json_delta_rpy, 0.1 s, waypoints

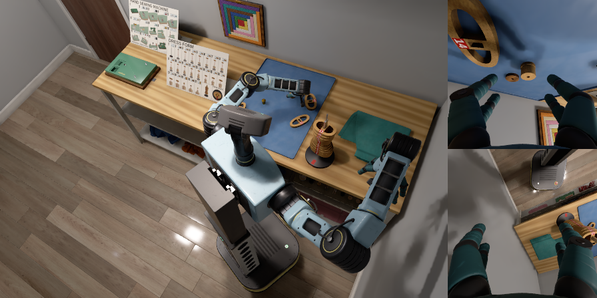R 333 -341 491, 0 0 -100, 0 100 0, 112, tips 19 -66 131, 19 66 131, -19 66 131, -19 -66 131. L 636 364 77, 29 51 -81, -87 49 -1, 77, tips 19 46 131, 19 -47 131, -19 -47 131, -19 47 131. Base. Camera -199 -489 1504, 19 49 -85, 80 -58 -16

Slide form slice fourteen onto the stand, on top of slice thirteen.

{"right": {"position": {"x": -0.4, "y": -0.8, "z": -0.1}, "index": {"index_x": 0.0, "index_y": -0.1, "index_z": 0.0}, "middle": {"middle_x": 0.0, "middle_y": -0.1, "middle_z": 0.0}}, "left": {"position": {"x": -0.7, "y": -0.1, "z": 0.8}, "rotation": {"roll": 0.0, "pitch": 0.1, "yaw": 0.1}, "thumb": {"thumb_x": 0.9, "thumb_y": -0.4, "thumb_z": 0.0}, "index": {"index_x": 0.0, "index_y": -0.4, "index_z": 0.0}, "middle": {"middle_x": 0.0, "middle_y": 0.6, "middle_z": 0.0}, "ring": {"ring_x": 0.0, "ring_y": -0.6, "ring_z": 0.0}}, "base": {"forward": 12.1, "left": 11.1, "turn_left": -6.3}}
